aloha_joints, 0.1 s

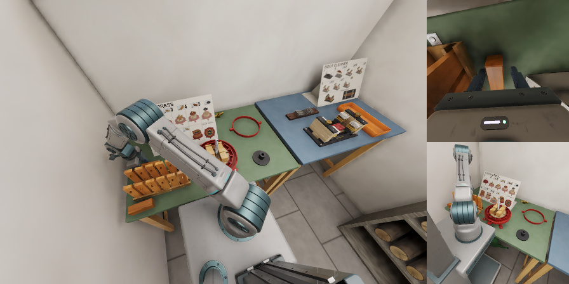R joints -40 56 7 83 -15 52 -32, 476 372 34, -5 -19 -98, 100 -7 -4, 58. Torso joints 560. Base. Camera -6 127 763, 57 -19 -80, -32 -95 0
[-0.697, 0.982, 0.116, 1.443, -0.255, 0.911, -0.553, 0.53, 0.560, 0.000, 0.000, 0.000]

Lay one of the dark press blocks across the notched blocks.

[-0.697, 0.982, 0.116, 1.446, -0.255, 0.909, -0.553, 0.16, 0.560, 0.000, 0.000, 0.001]
